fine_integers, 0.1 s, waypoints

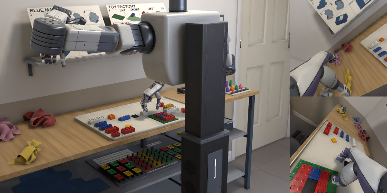R 457 -166 64, -2 1 -100, 19 98 0, 51, tips 15 15 124, 24 81 126, 6 81 125, -10 40 66, -21 39 59. L 379 380 397, 0 0 -100, -100 0 0, 96, tips 15 12 123, 21 -106 124, 4 -106 125, -13 -107 122, -28 -104 102. Base. Camera -1052 956 658, 78 -56 -27, -59 -81 -3
45701,-16635,6442,-3019,-31051,-87,5143,1504,1489,12410,2360,8147,12561,639,8117,12514,-1007,4011,6552,-2139,3897,5942,37944,38019,39694,-22227,22194,17,9600,1503,1198,12309,2110,-10565,12424,399,-10619,12530,-1255,-10691,12154,-2815,-10436,10223,0,0,0

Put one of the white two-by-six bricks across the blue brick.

48484,-11524,6426,-6759,-30543,-65,3978,1553,1920,12359,2347,7681,12510,639,7742,12464,-1004,4040,6518,-2184,3990,5806,37948,38074,39639,-22229,22201,4,9600,1502,1196,12309,2111,-10564,12424,399,-10617,12531,-1256,-10692,12153,-2816,-10435,10223,4,-10,0
